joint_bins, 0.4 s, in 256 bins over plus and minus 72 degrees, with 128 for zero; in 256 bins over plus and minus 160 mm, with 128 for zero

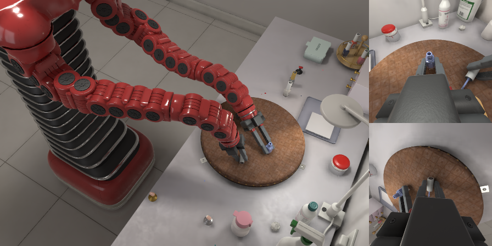R joints 6 30 -13 1 6 -24 86, 791 26 20, 32 21 -92, -86 -35 -38, 20. L joints 42 19 -27 8 -3 -15 -28, 860 113 21, 78 -30 -54, -36 -93 0, 21. Torso joints 532. Camera 941 -618 1129, -30 49 -82, 85 52 0

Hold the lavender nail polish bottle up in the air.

127 128 129 128 128 128 128 38 128 128 128 128 128 128 128 41 128
